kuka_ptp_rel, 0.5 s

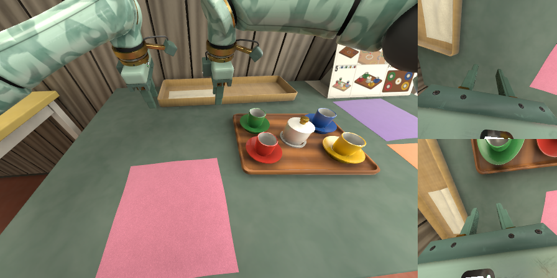R joints 139 14 -108 72 -102 98 -66, 675 -75 120, 20 -1 -98, -98 -1 -20, 40. L joints 120 24 -75 80 126 -125 9, 673 125 122, 23 -1 -97, -97 -1 -23, 40. Torso joints 95. Base. Head -6 46. Camera 272 -8 342, 69 -7 -72, -10 -100 0

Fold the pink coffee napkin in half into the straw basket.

R: PTP_REL {A1 1.70, A2 5.35, A3 4.08, A4 22.92, A5 1.27, A6 0.59, A7 16.96}
L: PTP_REL {A1 3.48, A2 12.55, A3 -4.94, A4 25.68, A5 10.41, A6 2.04, A7 14.04}
